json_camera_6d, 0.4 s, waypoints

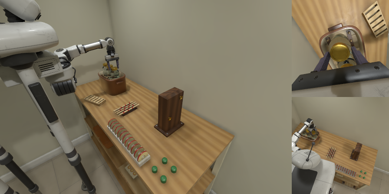R -289 -263 1225, 5 85 53, -84 32 -44, 68. Base. Camera 1456, -4 -85 -53
{"arm": {"position": [-0.289, -0.263, 1.225], "rotation": [0.547, 0.423, -0.723, -0.836, 0.322, -0.444], "gripper": 0.068}, "base": [0.000, 0.000, 0.000]}

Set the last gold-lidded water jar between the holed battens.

{"arm": {"position": [-0.291, -0.290, 1.208], "rotation": [0.547, 0.423, -0.723, -0.836, 0.322, -0.444], "gripper": 0.091}, "base": [0.000, 0.000, 0.000]}
